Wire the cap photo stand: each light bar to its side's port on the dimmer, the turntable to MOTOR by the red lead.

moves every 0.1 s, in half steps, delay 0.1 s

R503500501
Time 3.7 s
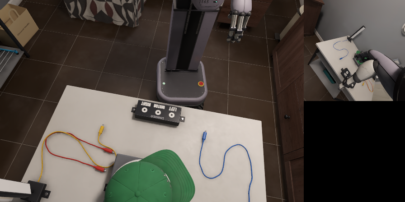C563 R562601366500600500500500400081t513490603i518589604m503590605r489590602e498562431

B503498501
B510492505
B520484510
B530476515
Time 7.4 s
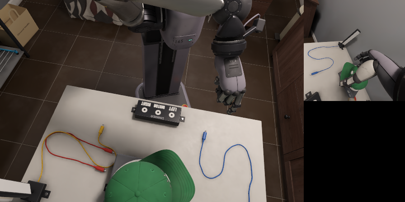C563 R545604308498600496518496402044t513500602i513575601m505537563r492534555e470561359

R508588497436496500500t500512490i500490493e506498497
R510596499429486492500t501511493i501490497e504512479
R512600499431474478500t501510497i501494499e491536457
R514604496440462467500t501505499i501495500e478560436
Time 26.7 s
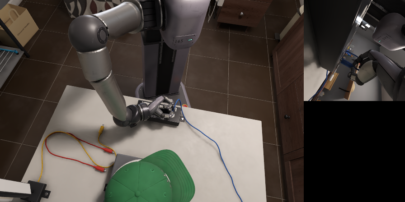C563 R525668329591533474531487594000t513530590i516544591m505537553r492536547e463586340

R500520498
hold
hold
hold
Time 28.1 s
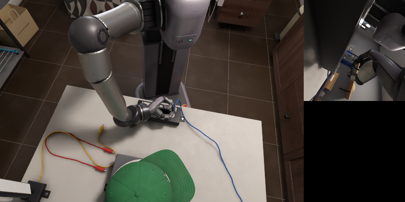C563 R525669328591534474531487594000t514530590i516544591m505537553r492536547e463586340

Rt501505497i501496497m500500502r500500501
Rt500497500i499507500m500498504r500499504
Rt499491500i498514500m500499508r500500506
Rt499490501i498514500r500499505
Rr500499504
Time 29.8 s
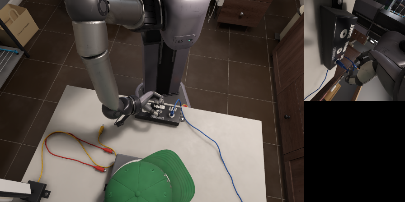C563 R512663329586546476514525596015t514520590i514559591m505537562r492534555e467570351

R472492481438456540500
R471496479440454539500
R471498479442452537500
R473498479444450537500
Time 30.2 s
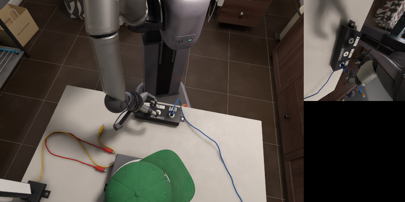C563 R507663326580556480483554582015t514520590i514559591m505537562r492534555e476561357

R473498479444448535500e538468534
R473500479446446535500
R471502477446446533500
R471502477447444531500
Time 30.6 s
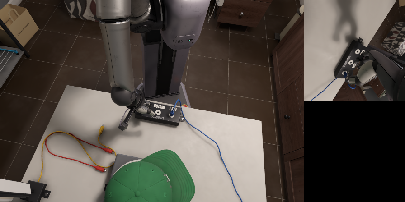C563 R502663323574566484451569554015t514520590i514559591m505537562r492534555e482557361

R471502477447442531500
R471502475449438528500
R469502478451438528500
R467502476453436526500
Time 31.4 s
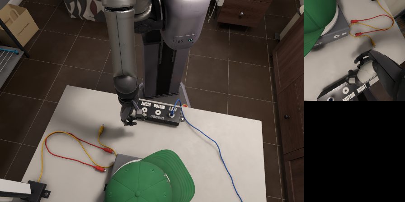C563 R491665315562578492423557471015t514520590i514559591m505537562r492534555e482554366

R461506477456430515500
R459508477457430511500
R459508479459432509500
R466506482466442506500
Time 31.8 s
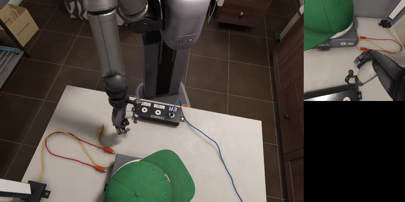C563 R484666312558581496439540432015t514520590i514559591m505537562r492534555e467558367

R473506489474454505500
R481504492480466502500
R485502494484472502500
R485502492486474502500e446530519
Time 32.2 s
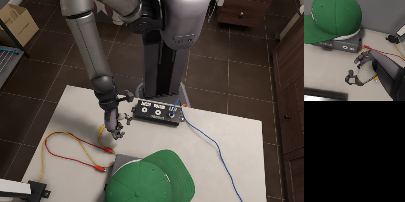C563 R480667310557582498456529415015t514520590i514559591m505537562r492534555e454563371

R483502492486474502500e461524513
R483502492484472502500e474520505
R483504496484470502500e482516500
R483504496486468502500e495508491
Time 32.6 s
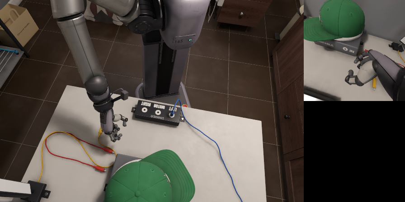C563 R477668309557582500468522408015t514520590i514559591m505537562r492534555e449567372

R484504498486468502500e510502481
R479504496484462502500e528498462
R471506495478448503500e539502443
R465508494474434503500e542512428
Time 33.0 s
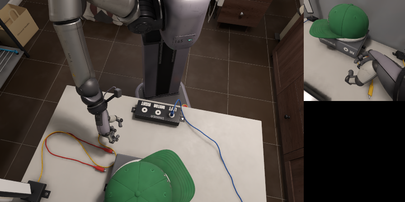C563 R473668308556583504487513402015t514520590i514559591m505537562r492534555e451567368

R459508495472424503500e524526433
R459510497472420505500
R460508499474420505500
R460510503479420507500
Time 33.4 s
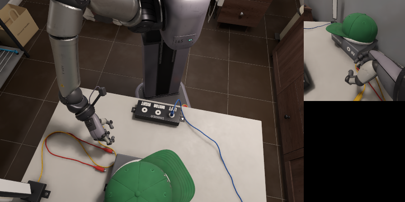C563 R467670307550586513529498404015t514520590i514559591m505537562r492534555e454572358

R460510503481420508500
R460514505485418510500e493552461
R460514505489418511500e495554458
R460518505495418511500e504558453
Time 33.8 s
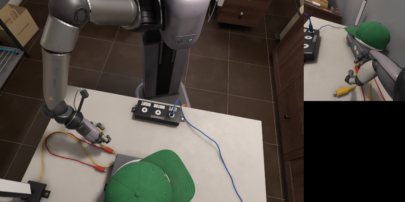C563 R460672308537590525567493426015t514520590i514559591m505537562r492534555e453580352

R461520507499420510500e523560441
R463524509503426510500e535564435
R469526508507434509500e545564436
R477526507509448507500e542562445
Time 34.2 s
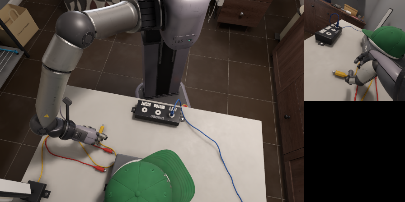C563 R453676310519591537592497460015t514520590i514559591m505537562r492534555e457589343

R485526506506462503500e531556458
R491524505504476502500e521542473
R495520505
R498512502
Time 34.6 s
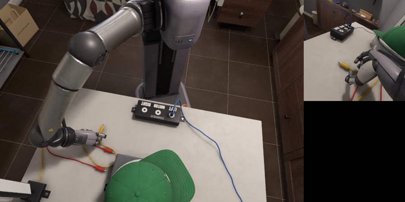C563 R450680310511590543597500477015t514520590i514559591m505537562r492534555e461596337

R500506502
hold
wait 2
R506504501
R512512501
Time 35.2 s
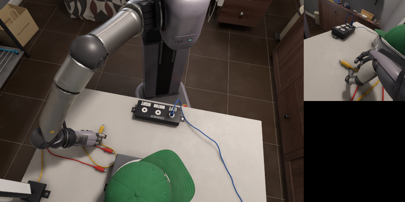C563 R450681311510590543597500477015t514520590i514559591m505537562r492534555e461597337

R514520502500502502500
R512526503
R508524503
R504520502
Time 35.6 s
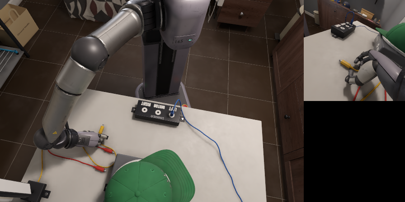C563 R452684311510590543597501476015t514520590i514559591m505537562r492534555e462599336

R502512500
R500508502
hold
hold
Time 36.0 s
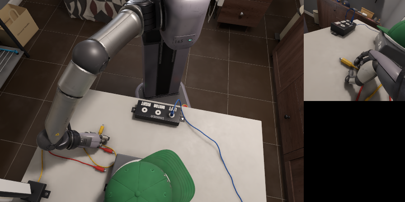C563 R452687311510590543597501476015t514520590i514559591m505537562r492534555e462600335

hold
Rt500505500i500496500
hold
Ri500496500
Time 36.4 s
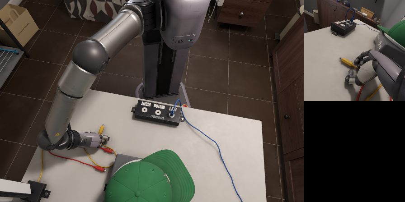C563 R452687311510590543597501476012t514522590i514557591m505537562r492534555e462600335

Rt500502500i500496500
Ri500496500
Rt500502500i500495500
Rt500502500i500495500
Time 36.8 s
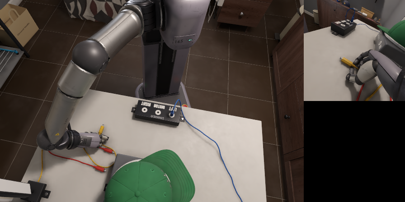C563 R452687311510590543597501476007t514525590i515552591m505536562r492534556e462600335

Rt500503500i500495500
Rt500503500i501495500
Rt500503500i501495500
Rt500503500i501495500
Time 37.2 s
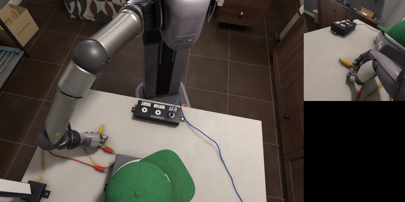C563 R452687311510590543597501476001t515528590i516547592m505536562r492534556e462600335

Rt500499500i500499500
Rt500503499i500496498m500500499r500500499
Rt501508496i501492495m500500497r500500497
hold
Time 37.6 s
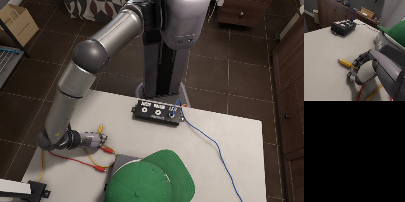C563 R452687311510590543597501476000t515529590i516544592m505536562r492534555e462600335

Rt500505498i501496498m500500497
Rm500500497r500500498
Rr500500498
R502498500m500500497r500500498
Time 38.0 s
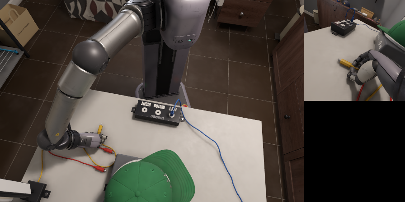C563 R452687311510590543597501476000t515530590i516544592m505537558r492534552e462600335

hold
Rm500500497r500500498
hold
R502496502
R504482503498500500500m500501499r500501499
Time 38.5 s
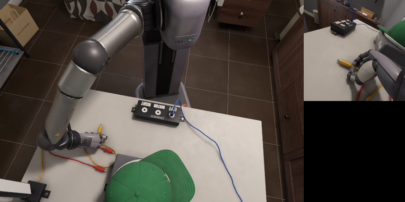C563 R452687310510590543597501476000t515530590i516544592m505537554r492534549e462600335

R509466507494498499500
R520446512481494494500
R530434518467490490500r500501499
R541428525452484486500e491394556
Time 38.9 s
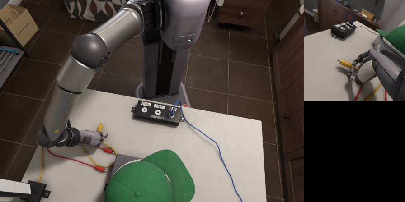C563 R454681311511593536598497478000t514530590i516544592m505538553r492535548e462592338

R550426532440480483500
R553432536433478480500
R557436535429478478500
R557444535427476479500e480428581
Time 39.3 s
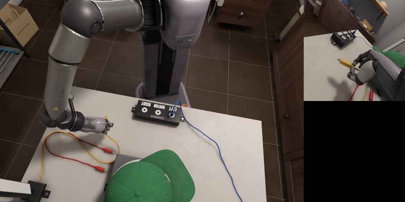C563 R462670315518598504598482493000t514530590i516544592m505538553r492536548e459575350

R559450535427476479500e496442563
R559456537427476481500e511452545
R559460537427476481500t501505498i501495497e520462530
R561464537427476479500t501506497i501494496e522474515
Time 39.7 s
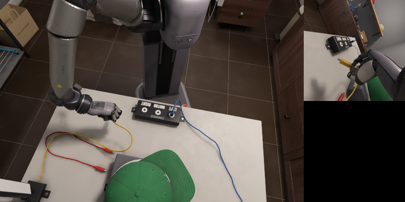C563 R471663319530590469595473514000t515530590i516544592m505538553r492536548e460567359

R561468537425476479500t501505498i501495497e523484503
R565474538425478479500t500506497i500494496e516494496
R569480540425478479500t501507497i501493496r499500499e496502500
R572490544427478481500t501508496i501492495m500500499e485514494
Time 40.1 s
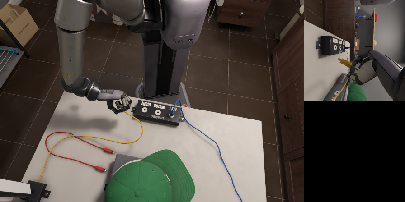C563 R482658324545568441589473537000t515530590i516544592m505538553r492536547e463565359

R574500543431478482500t501509496i501491495e469526492
R570512542440480483500t501510495i499491494e456538487
R563524537450484486500t501508496i499492495
R548530528465490490500t501505498i499495497
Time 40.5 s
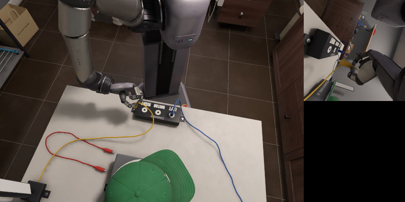C563 R493658330557540428582481554000t514530590i516544592m505538552r491536547e457570358

R532532518479494494500t501504499
R519526510m500500501
R509520505i501495497
hold
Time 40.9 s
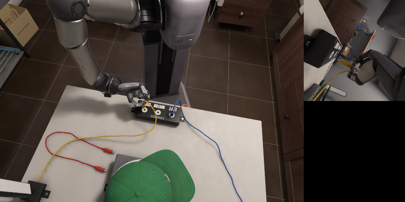C563 R497662332560532426580484558000t514530590i516544592m505537553r491536547e451576356

R502506502
hold
hold
hold
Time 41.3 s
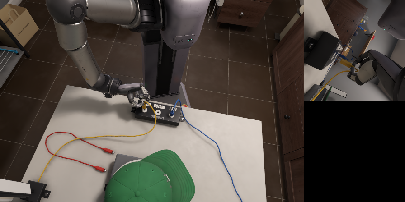C563 R497663333560532426580484558000t514530590i516544592m505537553r491536547e451577356

hold
hold
R502504502
R502510502498500498500
R502512502
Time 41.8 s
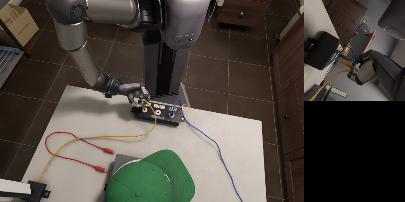C563 R497663333560532426580484558000t514530590i516544592m505537553r491536547e451577356

R502512502
R502510502
R502510500
R502508500
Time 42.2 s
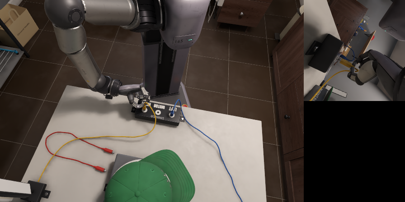C563 R497665333560531426580484558000t514530590i516544592m505537553r491536547e449580355

R502508500
R502510502
R502510502
Rt501505498r500500501
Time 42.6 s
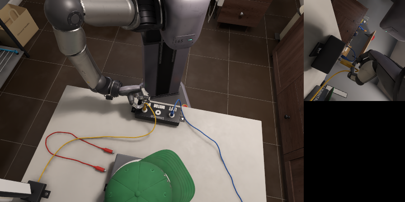C563 R497667333560530426580484558000t514530590i516544592m505537553r491536547e448581355

Rt502506497i502493496
Rt502507497
Rt502508497i501491495
Rt501509496i498491494m500500499r500500499
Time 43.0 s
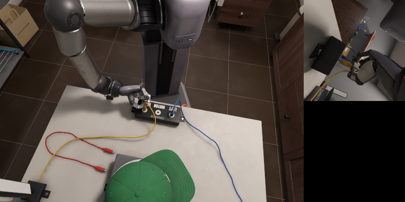C563 R498667333560530426580484558000t514531590i519544592m505538553r491536548e448581355

Rt502510496i499490493
Rt502509496
hold
hold
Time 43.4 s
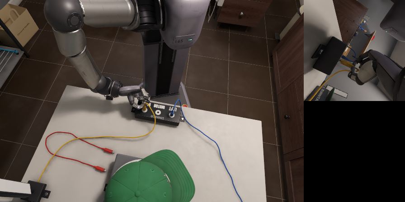C563 R497667333560530426580484558000t513531589i516544592m505537552r491536547e448582354

hold
R500506500
R500510500
R500514500
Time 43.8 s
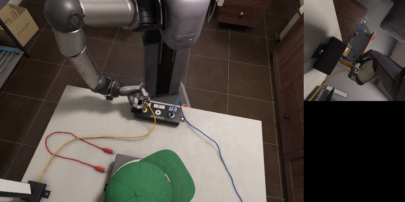C563 R497668333560530426580484558000t513531589i516544592m505537552r491536547e448582354

R500518500
R500518500
R500520498
hold
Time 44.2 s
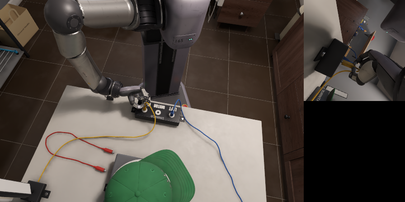C563 R498669333560530426580484558000t511532589i516545592m505537552r491536547e447583354

hold
hold
hold
R495516493t506508497i503488492
R493518491i503487492
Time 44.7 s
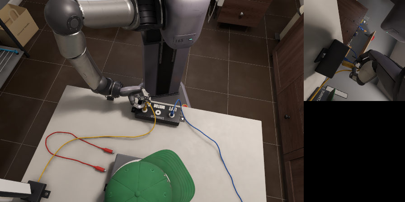C563 R498669333560530426580484558000t510533588i515546593m505537552r491536547e447584354

R493522491
R493524491
hold
hold
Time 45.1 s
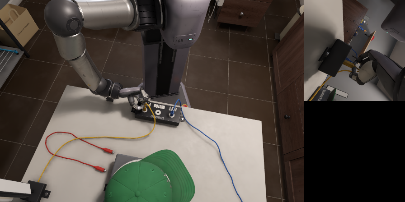C563 R497670333560530426580483558000t511533589i515546593m505537552r491536547e446585354

hold
R493520495t505510496i503485491
Rt505511495i503485490
R493522495
R493524495
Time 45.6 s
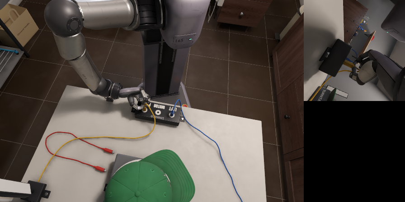C563 R497670333561530426579483558000t510533589i515547593m505537552r491536547e446585353

hold
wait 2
R496514497
R496508497
R496502497
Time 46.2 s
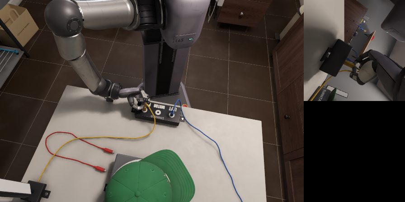C563 R497670333560530426579483558000t510534589i515547593m505537552r491536547e447585353

R496498497
R496494497
R498494498
R498494498
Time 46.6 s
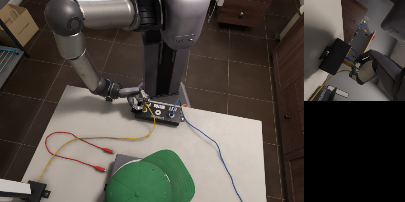C563 R497669332560531426580484558000t512534589i516547593m505537552r491536547e447583354

hold
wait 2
R502498502
hold
hold
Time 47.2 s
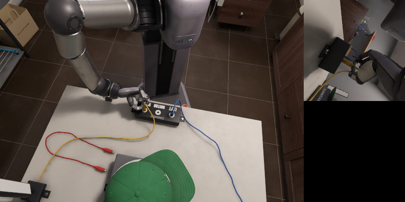C563 R496669332560530426580484558000t513533589i516546593m505537552r491536547e447583354

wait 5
Rt503510494
Rt502504498i501492494m500500503r501499502
Rt501494501i499504498m500499507r501499504
Rt501488503i499512499m500500507r501497506
Rt501488501i499513499m500500504r500498506
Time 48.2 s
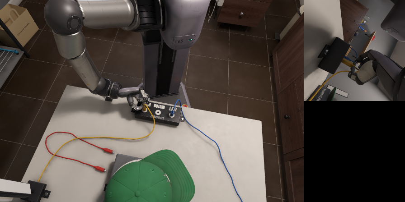C563 R496669332560530426580484558003t514528590i515550591m505537558r492534550e447583354

Ri499510500m500500502r500500505
Ri499504500m500500503
Rt500499500
R500498502i500499500m500500502
